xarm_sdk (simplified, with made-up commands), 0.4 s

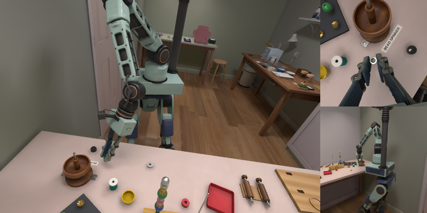R 463 -261 848, 22 -37 -90, -86 -51 0, 16. Base. Camera 915 -210 1389, -80 24 -55, 21 97 13
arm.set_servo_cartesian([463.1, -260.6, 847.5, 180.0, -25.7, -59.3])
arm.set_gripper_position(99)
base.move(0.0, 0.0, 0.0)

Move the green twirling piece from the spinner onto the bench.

arm.set_servo_cartesian([459.1, -247.6, 811.1, 180.0, -25.3, -59.7])
arm.set_gripper_position(71)
base.move(0.0, 0.1, 0.0)
